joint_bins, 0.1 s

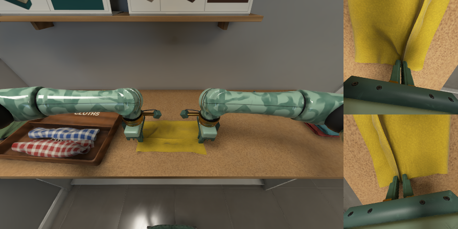R joints 99 36 -97 112 113 -98 17, 464 -125 837, 0 2 -100, 100 -2 0, 11. L joints 102 36 -101 111 114 -96 14, 468 136 836, 0 0 -100, -100 1 0, 5. Torso joints 232. Base. Head 0 46. Camera 194 0 1266, 70 0 -72, 0 -100 0

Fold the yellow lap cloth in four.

128 128 128 129 128 128 129 37 128 128 128 129 127 128 128 37 128 128 128 128 128 128
